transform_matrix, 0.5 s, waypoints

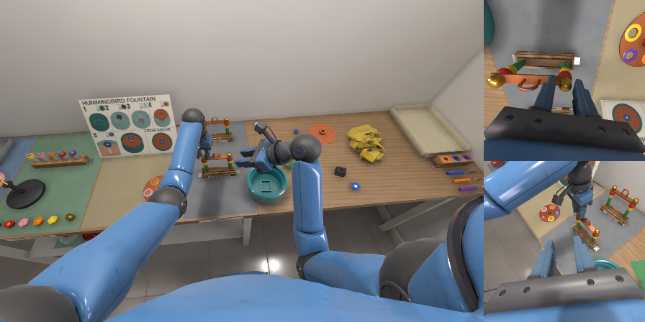R 477 -48 350, 39 66 -64, 86 -50 0, 33. L 643 107 160, 0 0 -100, 15 99 0, 33. Base. Camera 101 -7 891, 56 -6 -83, -11 -99 0
right matrix: 0.322 0.864 0.388 0.477 0.553 -0.504 0.664 -0.048 0.769 0.001 -0.639 0.350; gripper: 0.033
left matrix: -0.988 0.153 0.002 0.643 0.153 0.988 0.000 0.107 -0.002 0.001 -1.000 0.160; gripper: 0.033
base: 0.000 0.000 0.000

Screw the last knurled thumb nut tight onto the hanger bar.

right matrix: 0.319 0.866 0.386 0.477 0.556 -0.501 0.664 -0.049 0.768 0.003 -0.641 0.350
left matrix: -0.633 -0.774 0.000 0.643 -0.774 0.633 0.003 0.107 -0.002 0.002 -1.000 0.160
